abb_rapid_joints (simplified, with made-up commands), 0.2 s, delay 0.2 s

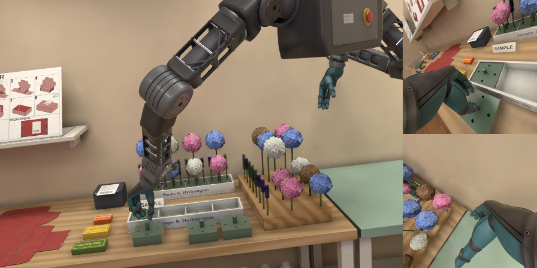R joints -37 20 39 136 49 -96 31, 250 -395 340, -25 49 -83, 77 -43 -48, 96, tips 15 -12 123, 21 106 124, 4 106 125, -13 107 122. L joints 22 56 -69 80 6 -32 83, 468 403 82, -1 0 -100, -97 -23 1, 25, tips 15 -27 125, 24 -66 125, 7 -67 125, -10 -41 66. Torso joints 763. Base. Camera -634 1067 617, 74 -64 -21, -67 -74 -11
T_ROB_R: MoveAbsJ [-37.1,20.3,39.2,135.8,49.4,-95.8,31.0], v10, fine, tool0;
T_ROB_R: g_MoveTo 96.0;
T_ROB_R: Set_thumb [14.9,-12.0,123.1];
T_ROB_R: Set_index [21.1,105.6,124.2];
T_ROB_R: Set_middle [3.9,106.3,125.3];
T_ROB_R: Set_ring [-12.5,106.7,121.6];
T_ROB_L: MoveAbsJ [22.5,55.6,-68.5,80.3,5.7,-31.6,83.5], v10, fine, tool0;
T_ROB_L: g_MoveTo 25.2;
T_ROB_L: Set_thumb [15.1,-26.6,124.6];
T_ROB_L: Set_index [23.5,-66.4,125.2];
T_ROB_L: Set_middle [6.7,-67.2,125.2];
T_ROB_L: Set_ring [-10.0,-40.5,66.0];
Set_torso [763.2];
Set_base [0.0,0.0,0.0];

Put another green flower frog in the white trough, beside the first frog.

T_ROB_R: MoveAbsJ [-37.2,20.3,39.2,135.9,49.4,-95.7,31.0], v10, fine, tool0;
T_ROB_L: MoveAbsJ [20.2,52.5,-67.9,73.3,1.1,-24.9,83.6], v150, fine, tool0;
T_ROB_L: Set_thumb [14.9,-26.7,124.8];
T_ROB_L: Set_ring [-10.0,-40.5,66.1];
Set_base [-0.2,0.0,0.0];
